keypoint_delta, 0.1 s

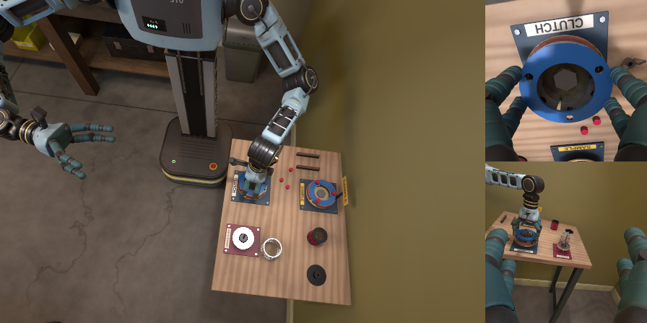R -313 599 304, 97 7 -25, -22 -29 -93, 112, tips 19 -66 131, 19 66 131, -19 66 131, -19 -66 131. L 111 840 332, 0 100 0, 24 0 97, 85, tips 19 50 132, 19 -51 132, -19 -51 132, -19 50 132. Base. Camera 906, 8 90 43, 100 -9 0

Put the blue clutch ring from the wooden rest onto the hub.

R500500500499500500499500500 L501502501497500484506500512t500493500i500512501m500511501r500489501 B500500500
